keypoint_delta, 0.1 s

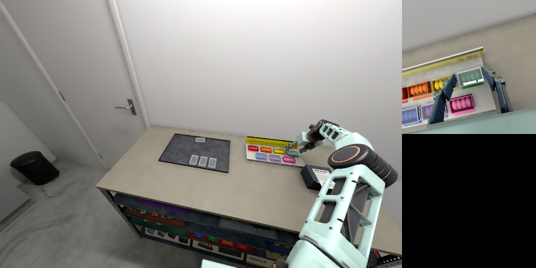R 612 607 642, 8 90 43, 98 0 -20, 76. Base. Camera 665, 0 60 80, 100 0 0

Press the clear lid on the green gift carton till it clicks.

R500493502 B500500500
